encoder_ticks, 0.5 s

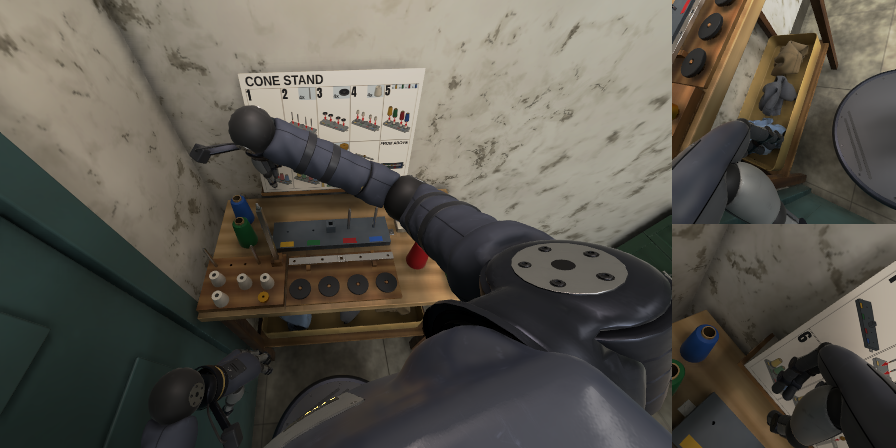R joints 55 24 -47 100 21 -106 53, 599 -164 234, -4 -12 -99, 96 -27 0, 18, tips 15 30 124, 24 63 126, 7 63 125, -10 40 66, -21 39 60. L joints -15 14 -25 123 20 -88 -38, 267 97 -22, -13 25 -96, -34 90 28, 96, tips 15 12 123, 21 -106 124, 4 -106 125, -13 -107 122, -28 -104 102. Torso joints 737. Base. Head -33 52. Camera 114 -40 661, 52 -33 -79, -54 -84 0
2678,2324,1510,3183,2288,836,2657,18,15,30,124,24,63,126,7,63,125,-10,40,66,-21,39,60,1875,2206,1761,3451,2276,1044,1619,96,15,12,123,21,-106,124,4,-106,125,-13,-107,122,-28,-104,102,737,0,0,2048,1677,2641

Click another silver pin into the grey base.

2673,2211,1372,3172,2229,846,2639,18,15,29,124,24,63,126,7,63,126,-10,40,66,-21,39,60,1875,2205,1761,3450,2276,1045,1619,96,15,12,123,21,-106,124,4,-106,125,-13,-107,122,-28,-104,102,737,0,0,2048,1679,2641
